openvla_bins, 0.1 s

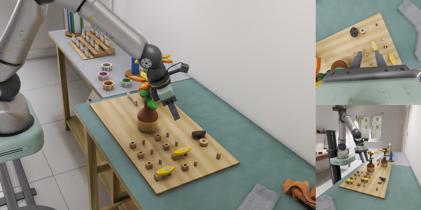R 57 25 1192, 37 77 53, 17 50 -85, 40. Base. Camera 816, 5 -85 -52

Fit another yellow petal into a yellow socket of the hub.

130 141 129 132 122 115 93 128 128 128
